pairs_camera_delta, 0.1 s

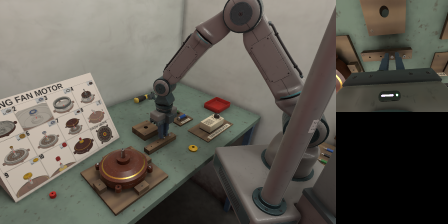R -21 94 915, -4 87 50, 70 -33 64, 17. Camera 590, 5 -86 -51

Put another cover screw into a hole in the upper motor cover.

position x=+0 y=+3 z=+2 rotation rx=+0.1 ry=+0.0 rz=+0.0
